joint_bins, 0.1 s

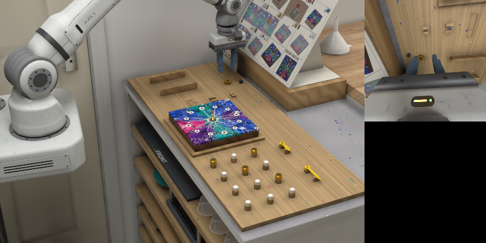R joints -21 51 74 0 56 -78, 673 238 89, -1 -1 -100, -99 -16 1, 36. Torso joints 555. Base. Camera 116 -1494 952, 20 84 -51, 97 -24 -2

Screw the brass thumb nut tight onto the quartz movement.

127 134 123 128 127 129 83 128 128 128 128
